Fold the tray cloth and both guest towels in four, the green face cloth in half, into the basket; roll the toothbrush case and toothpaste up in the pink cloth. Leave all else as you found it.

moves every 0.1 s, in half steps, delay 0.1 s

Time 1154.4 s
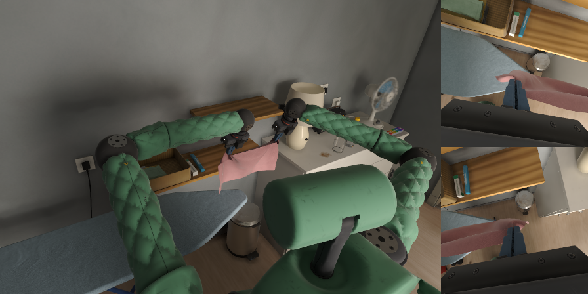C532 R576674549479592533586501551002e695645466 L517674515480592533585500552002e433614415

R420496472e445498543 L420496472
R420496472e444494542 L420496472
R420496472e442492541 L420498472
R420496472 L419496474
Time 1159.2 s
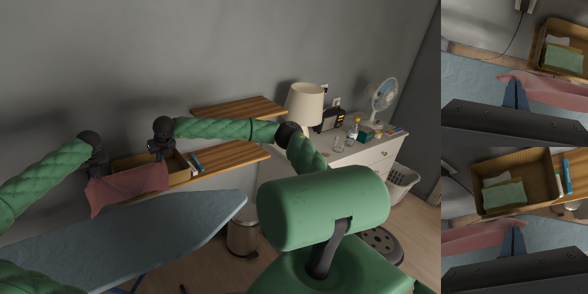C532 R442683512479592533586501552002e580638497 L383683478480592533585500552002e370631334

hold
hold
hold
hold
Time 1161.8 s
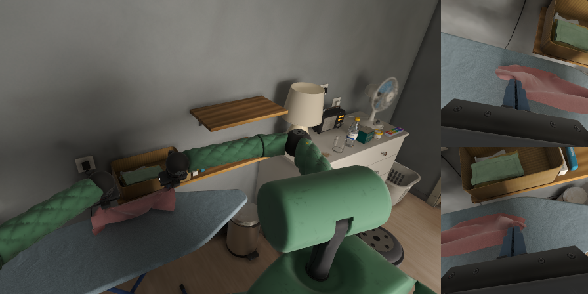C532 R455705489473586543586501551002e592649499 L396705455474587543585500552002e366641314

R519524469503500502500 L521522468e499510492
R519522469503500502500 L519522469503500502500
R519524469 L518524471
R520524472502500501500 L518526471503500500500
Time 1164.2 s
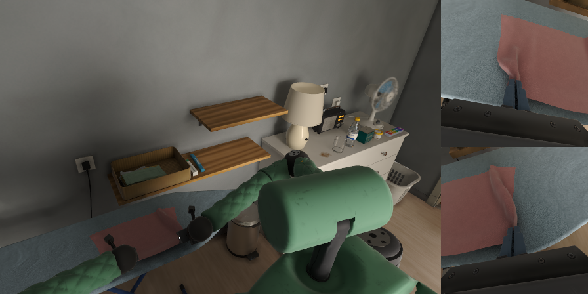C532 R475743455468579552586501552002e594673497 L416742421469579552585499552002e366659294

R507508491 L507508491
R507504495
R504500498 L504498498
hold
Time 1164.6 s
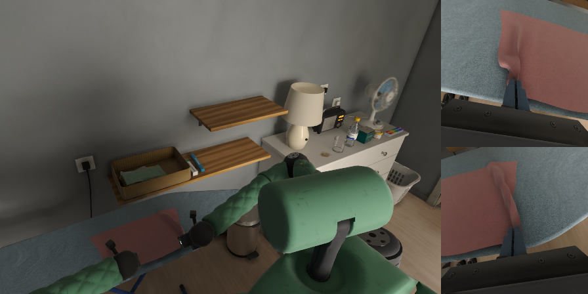C532 R477745453468579552586501552002e593676497 L418745419469579552585499552002e366661293

hold
L501494498500500503500
L503488500498500506500
L503482500493500512500
L504476501489500517500
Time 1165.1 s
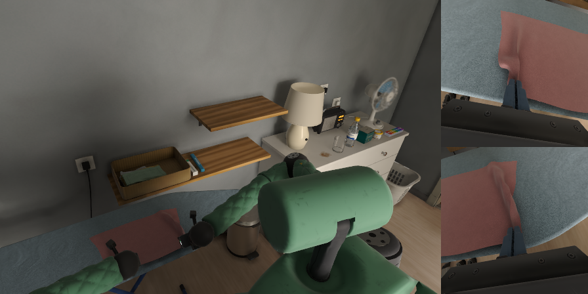C532 R476745453468579552586501552002e593676497 L418744419467579552585501552002e366661294

L504470501488500521500
L504466501487498523500
L506466499486498524500e499482563
L503466500486500524500
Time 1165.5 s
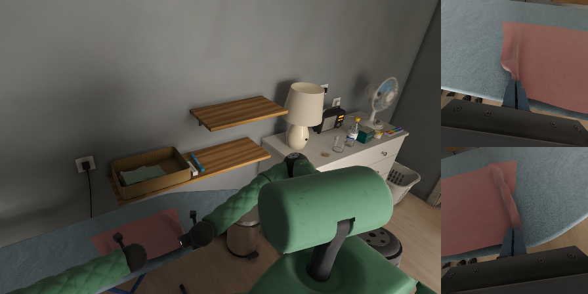C532 R477745453468579552586501552002e593676497 L418738419454577544583520551002e365657305

L503468500484500526500
L503470502486500524500
L503472502487500523500
L502476501489498520500
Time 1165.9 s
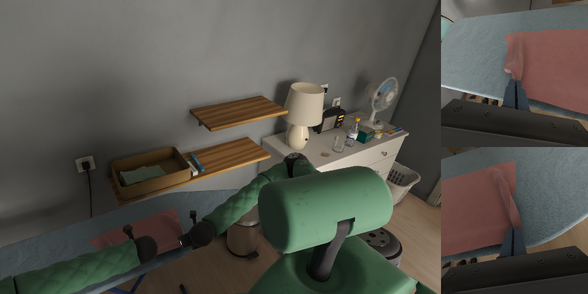C532 R476745453468579552586501552002e593676497 L418733419442573537579538548002e366655314

L503482500492498514500
L503488500495500509500
L501492498498500506500
hold
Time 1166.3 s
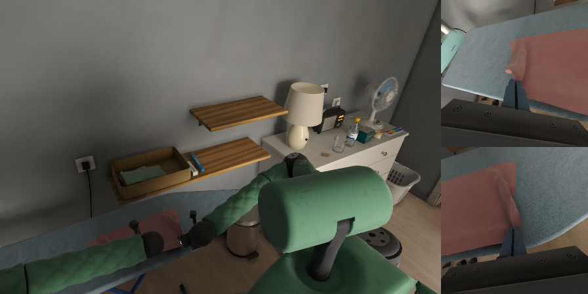C532 R476745453467579552586501552002e593676497 L419729420435568533574549546002e366653321

hold
hold
L503500500
L503502500
L503510500498500499500
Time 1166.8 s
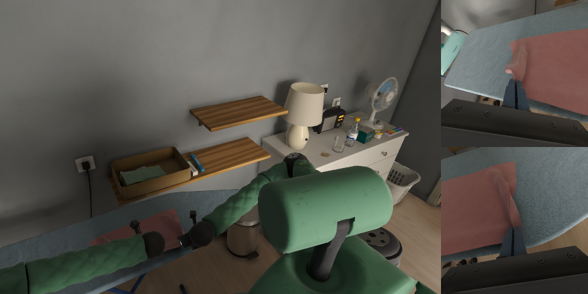C532 R476745452467579552586501552002e593676497 L419729420434568532574550546002e367653322

L503516500500500497500
L504520498
L505522497502502497500
L506522499504502495500
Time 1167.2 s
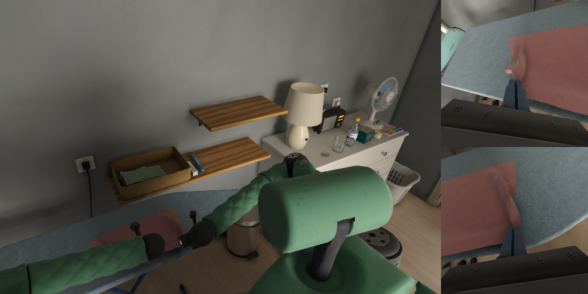C532 R476745453468579552586501552002e593676497 L419733420435569532574549546002e367655322

L507522501503500492500
R503498500500500503500 L512522504506500489500
R503498500499500504500 L517518508510500485500
R503498500498500506500e509500502 L520516511512502479500e501508483
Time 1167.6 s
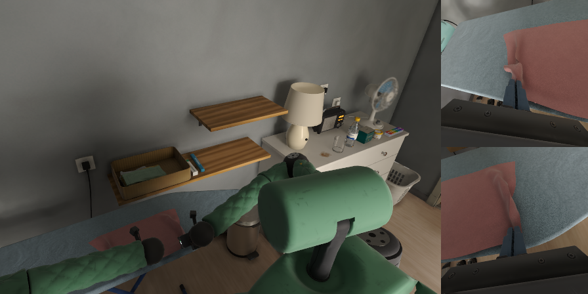C532 R476745453467579552586501552002e594676497 L420738420439571535577543547002e367658320

R501496498498500506500 L520514511513502477500
R501496498496500505500 L518512509514500476500
R501498498496500505500 L517510508514500476500
R503498500498500506500 L517506508514500476500
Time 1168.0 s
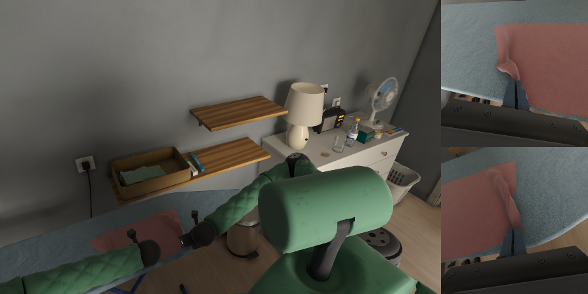C532 R476745453464578551586505551002e595676497 L424742423451577542583525550002e366660315

R503498500498500506500 L515506507514500476500
R503498500496498505500 L513506506513500477500
R503498500496498505500 L513504506515500478500
L515504504515500478500
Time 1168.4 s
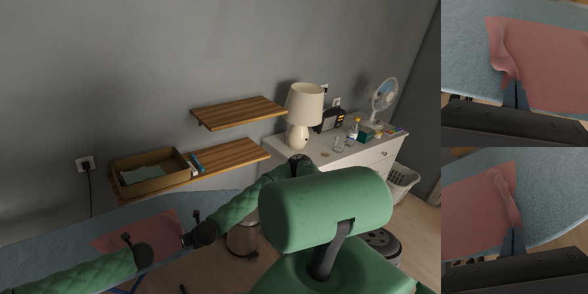C532 R476745453461578549585510552002e598677497 L426744424465579550585505552002e366662307

R502498497499500504500 L512504504511500480500
L508500503507502488500
R503498500 L506500502505502494500
L506498499502500497500
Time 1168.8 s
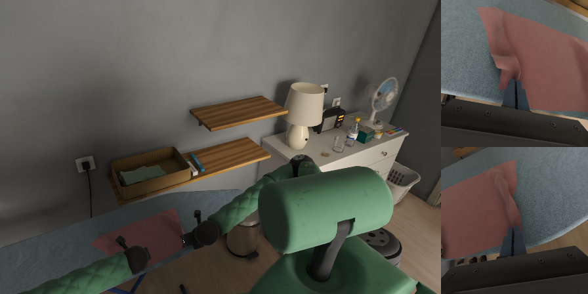C532 R476746452459578548585512552002e600678497 L428745425476579556585489551002e366664301

L503498500
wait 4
R503498500
L503498500
R502500501
L502500501
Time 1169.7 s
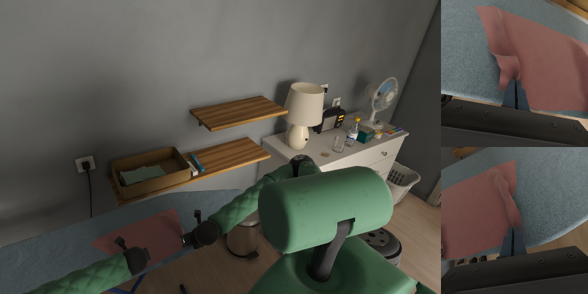C532 R477746453459578548585512552002e600678497 L428745426477579557585487551002e366664300

hold
R501500498499500502511 L503500500500500500511
R503500500 L498498496
R506498502500500500513 L492498491500500500517
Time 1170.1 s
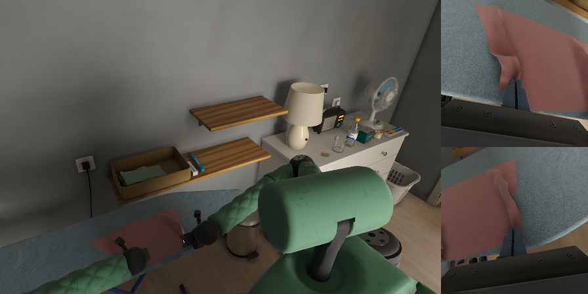C532 R476746453459578548585513552006e600678497 L428746426477579557585487551002e366664301

R509496502 L487496487
R510496500500500500506 L487496484500500500506
L488496486
R507498501500500500505 L487498487500500500505
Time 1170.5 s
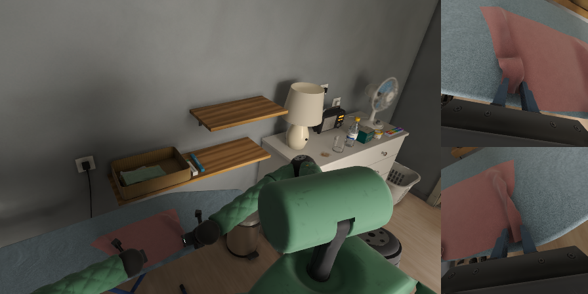C532 R477746453459578548585513552025e602678497 L425746424477579557585487551025e366664296

R508500503 L486498489
R508500503 L486498489
R506500502 L487498487
R506498502 L487500487
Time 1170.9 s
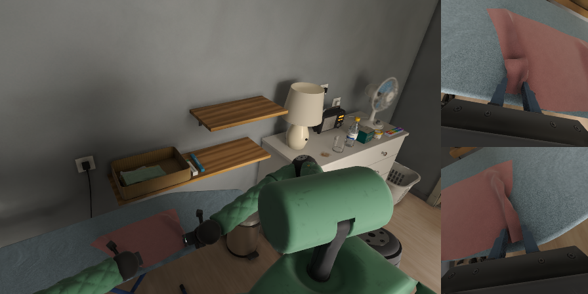C532 R479746454459578548585513552030e603678497 L422746421477579557585487551030e366663290

R508498503 L487500487
R509498502 L486500489
R507500501 L487498490
R506500502 L487498490
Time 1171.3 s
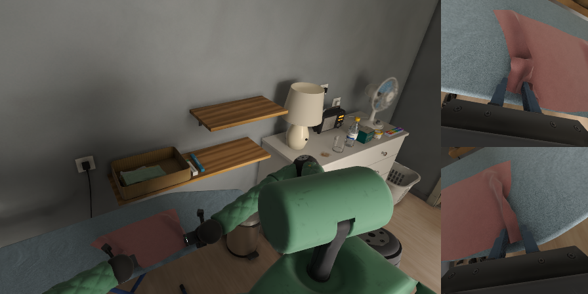C532 R480747455459578548585513552030e605679497 L418747418477579557585487551030e367662286

R508500503 L489498488
R508500503 L487500487
R508500503 L487500487
R509500505 L486500489
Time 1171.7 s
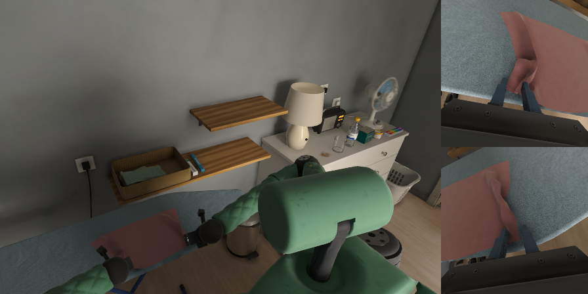C532 R480747455459578548585513552029e606679497 L415747416477579557585487551030e367662282

L492500494
hold
hold
R504498501
R504494501 L501496498
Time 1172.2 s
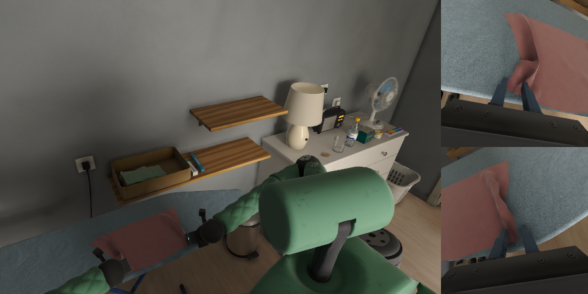C532 R481747456459578548585513552029e607679497 L413747415477579557585487551030e368661280

R506484499 L500486497
R507472495 L498476496
R509466495 L499470494
R515464497498500499504 L499470494496500499494
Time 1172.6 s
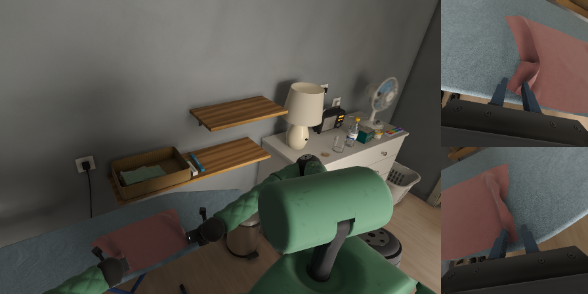C532 R482744456459578548585513552030e607677497 L413745415477579557585487551030e368661278

R526468500493500492500e512470504 L500478497487502497500
R537474504490500487508e519462505 L500486500480502497491
R545476505490500484500 L499492502474502494500
R547478505487500482505 L499494502471502492493
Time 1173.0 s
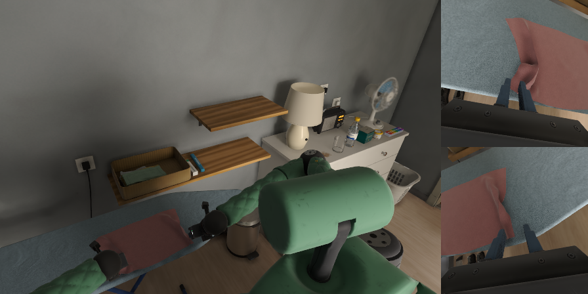C532 R487738456463582544585510551038e611671498 L412741414479584550585490551017e368658279

R550478504487500482500 L498494499469502494500
R550478504488500480503 L500494497471504495497
R552480503487502482500 L500496497472504493500
R549482503485502483500e533474501 L501498498472502490500
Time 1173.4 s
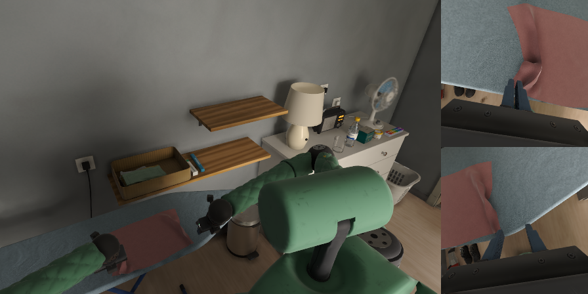C532 R497734457475590536586503551046e618665498 L411740414485594531586497551005e366655287

R549484503487500487500e540480498 L502502501475500490500
R547488502486500492503e541488494 L502506501477500490495
R547490502486500492500e545488495 L503508500479500488500
R546490501486500492500 L503508500480500489500
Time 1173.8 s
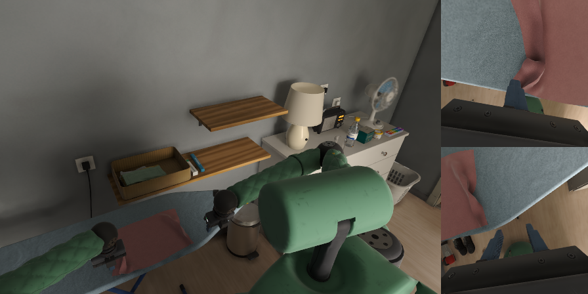C532 R508731458485596525587500550049e630659497 L411742414494599511586500550000e365653297

R540492501488500493500 L503510500485500490500e499496540
R534494502489500494500 L503514500488500493500e498500532
R527496501492500497500 L503514500e500506528
R518498499495500496500 L503514500
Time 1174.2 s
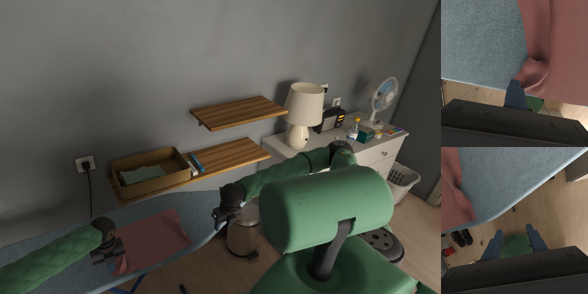C532 R516729458490598517587500550049e637658495 L411745414500600500586500550000e365653302

R511496499497500498500 L501508498500500500500
R506498499 L501504498
R506498499
hold
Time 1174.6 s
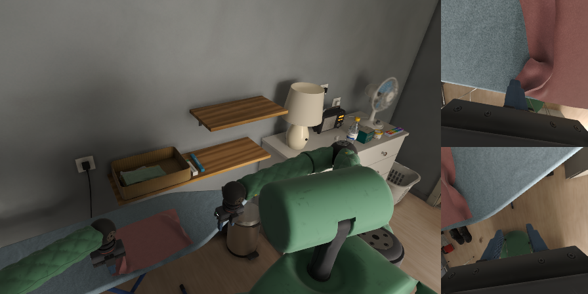C532 R517729458491598515587500550049e639658495 L411747414500600500586500550000e365654302

R503498500
hold
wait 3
R501498498
hold
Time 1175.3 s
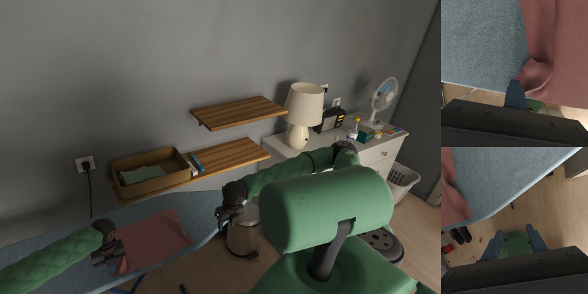C532 R518729458491598515587500550049e639658495 L411747414500600500586500550000e365654302

hold
hold
L503498500
L503500500
L503502500
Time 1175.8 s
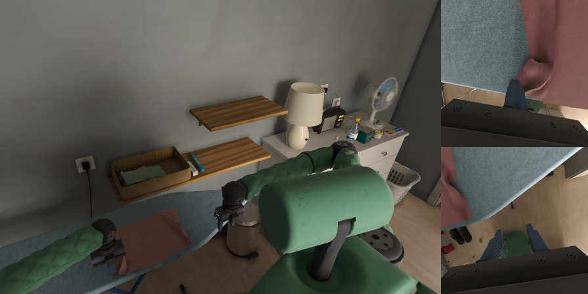C532 R517729458491598515587500550049e638658495 L411747414500600500586500550000e365654302

L503502500
L502502497
L502500497
L503500500
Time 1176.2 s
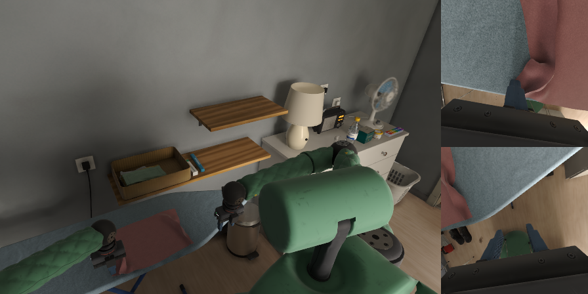C532 R517729458491598515587500550049e638658495 L411748414500600500586500550000e365654302

L503502500
L503502500
L503500500
L501502496
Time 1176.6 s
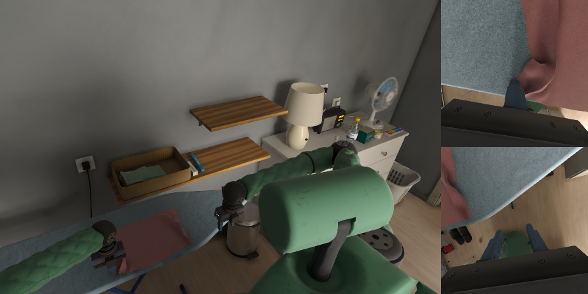C532 R517729458491598515587500550049e638658495 L411749414500600500586500550000e365655303

L495502491
L490500487
L490502484
L490502484
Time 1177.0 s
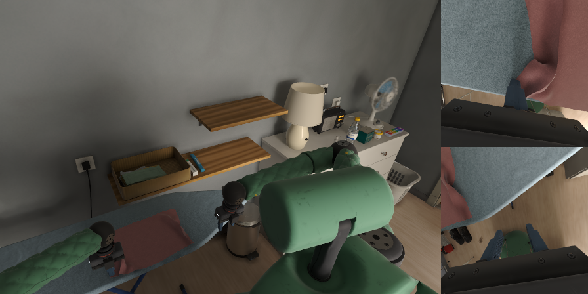C532 R518729458491598515587500550049e638658495 L410749413500600500586500550000e365655301

L488502483
L490502484
L490502484
L487502484
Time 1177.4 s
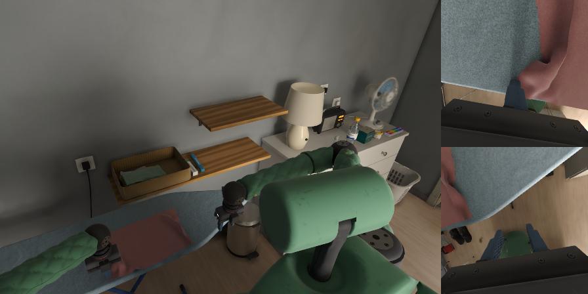C532 R517729458491598515587500550049e638658495 L407749410500600500586500550000e365655297

L487502484
L490502484
L490502484
L491502485
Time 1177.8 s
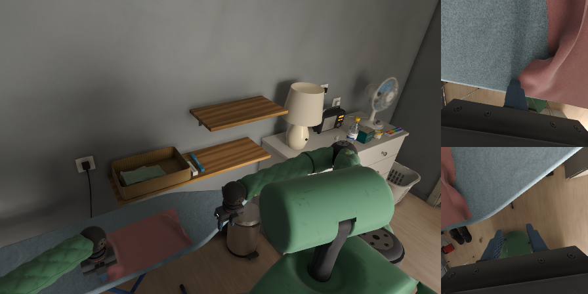C532 R517729458491598515587500550049e638658495 L404749407500600500586500550000e366655293

hold
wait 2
L501500498
L501496498
L500484497
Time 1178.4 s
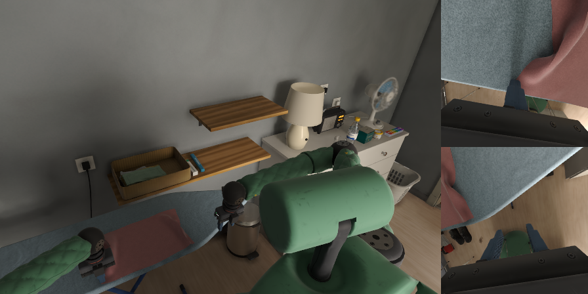C532 R517729458491598515587500550049e638658495 L403749406500600500586500550000e366655291

L500474497
L499466502499500502500
L495466509
L484472523
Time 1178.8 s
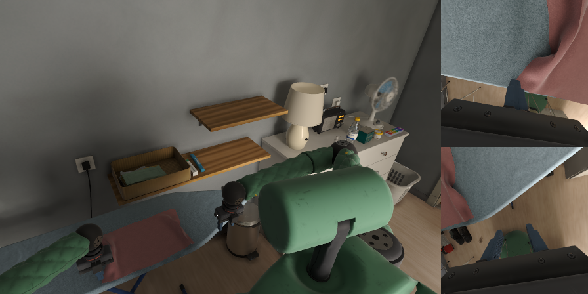C532 R517729458491598515587500550049e639658495 L402743407500600500586500550000e366653291

L473478537
L467480548
L463482553e498494554
L465484554e498492557
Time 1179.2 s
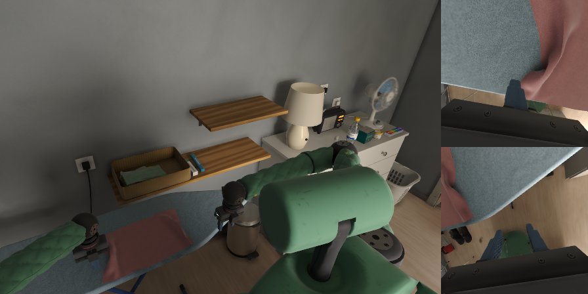C532 R517729458491598515587500550049e639658495 L396740415500600499586500550000e365652295

L465484554e500494558
L470490553e500498561
L475498554
L479504552
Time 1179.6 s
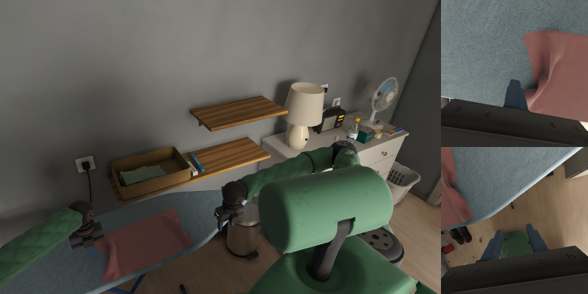C532 R517729458491598515587500550049e639658495 L388738427500600499586500550000e365650305

L480506553
L480506553
L482504555
L483506548e508508560
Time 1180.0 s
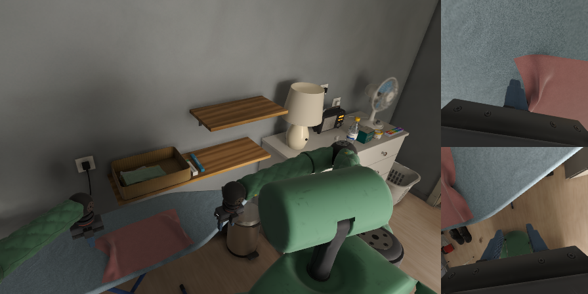C532 R517729458491598515587500550049e638658495 L383740441500600499586500550000e366652319

L486510540e508506555
L492514527
L497518510
L502514504
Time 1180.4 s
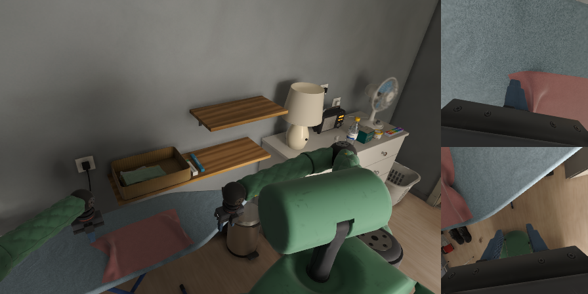C532 R517730458491598515587500550049e639659495 L380743447500600499586501550000e367653325

L504518498
L504512498
L503504500
hold
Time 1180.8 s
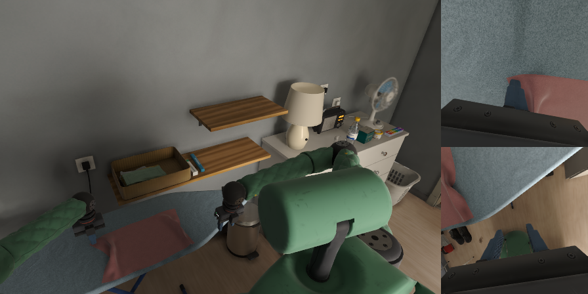C532 R517729458491598515587500550049e639658495 L381747447500600499586500550000e367655326

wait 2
L501498498
L501500498
L501502498
L503502500
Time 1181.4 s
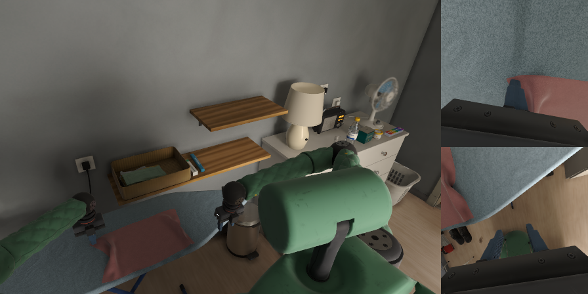C532 R517729458491598515587500550049e639659495 L381747447500600499586501550000e367655326

L503500500
L503500500
L501502498
L502502497
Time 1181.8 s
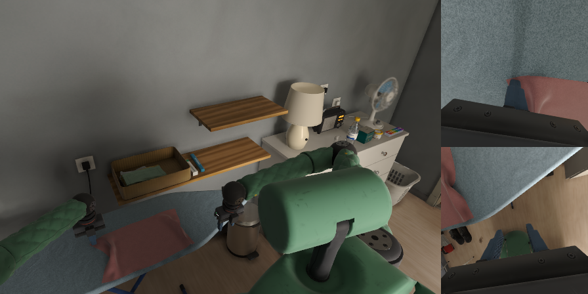C532 R517729458491598515587500550049e639659495 L381748447500600499586500550000e367655326

L504502498
L503504500
L499502502
L495502506
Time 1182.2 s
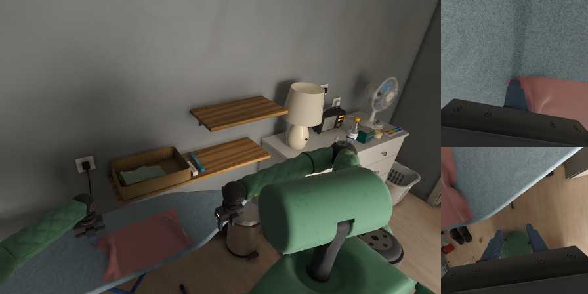C532 R517729458491598515587500550049e639659495 L381749447500600500586501550000e367656327

L491502511
L491502511
L490502513
L490502513
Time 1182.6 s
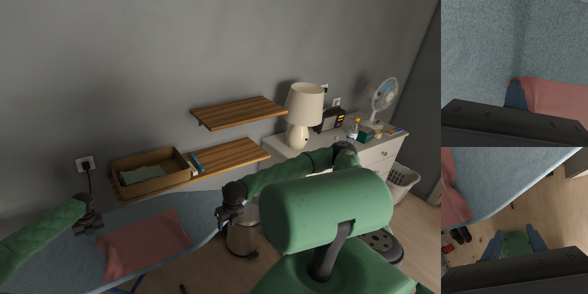C532 R517729458491598515587500550049e639659495 L379749449500600499586500550000e368656328

L490502513
L490502513
L490502513
L491502511
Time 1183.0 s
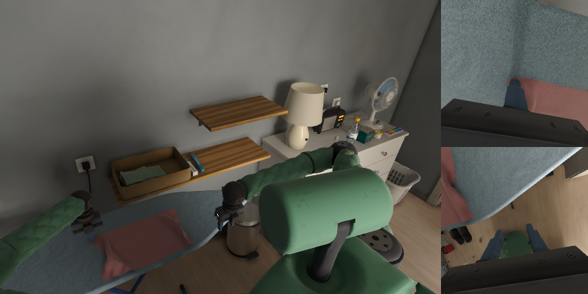C532 R517729458491598515587500550049e639659495 L376749452500600499586500550000e368657331

L494502508
L496500505
hold
hold
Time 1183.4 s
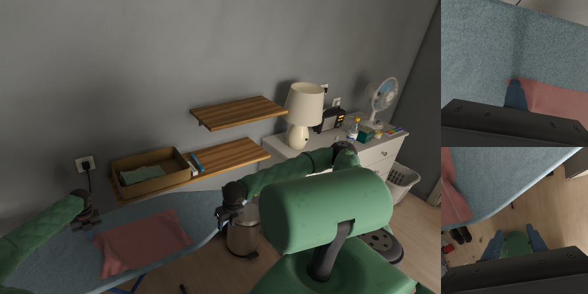C532 R517729458491598515587500550049e639659495 L375749454500600499586500550000e369657332

hold
L504498498
L503492500
L503482500
L504472498
L504464498502500501500e503488510
